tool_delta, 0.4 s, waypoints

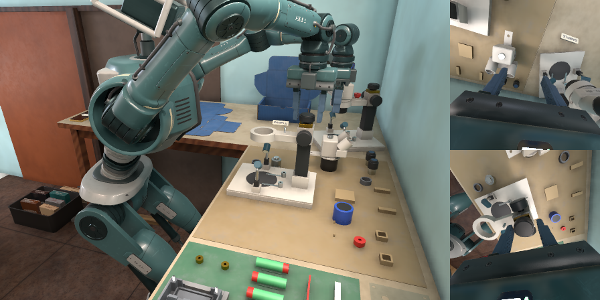R 207 250 754, 0 100 -1, 91 0 -42, 48. L 346 281 953, 0 100 0, 26 0 97, 71. Base. Camera 472, 0 41 91, 100 1 0

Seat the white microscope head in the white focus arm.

R501499487500500499500 L500500500 B500500500
